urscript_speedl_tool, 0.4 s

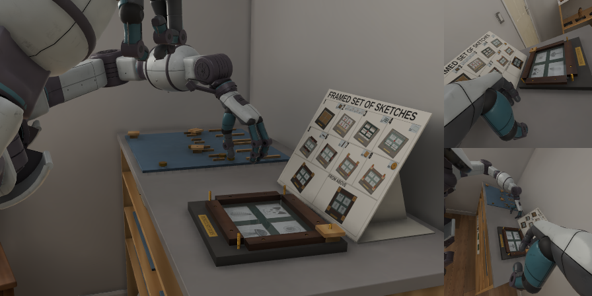R -96 44 681, 0 100 0, 38 0 93, 16, tips 24 32 133, 26 84 135, 8 55 93. L 58 329 1264, 1 100 0, -80 1 60, 56, tips 22 -20 153, 30 -96 154, 5 -97 154. Base. Camera 427, 0 24 97, 100 0 0

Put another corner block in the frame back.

speedl(in_tool([0.000, 0.000, 0.000, 0.00, 0.00, 0.00]), a=5) # right
rq_move(220) # right
set_thumb([0.000, 0.000, 0.000]) # right
set_index([0.000, 0.000, 0.000]) # right
set_middle([0.000, 0.000, 0.000]) # right
speedl(in_tool([-0.136, 0.230, 0.002, 0.00, 0.00, -0.45]), a=5) # left
rq_move(134) # left
set_thumb([0.000, 0.000, 0.000]) # left
set_index([0.000, 0.000, 0.000]) # left
set_middle([0.000, 0.000, 0.000]) # left
set_base([0.000, 0.000, 0.000])
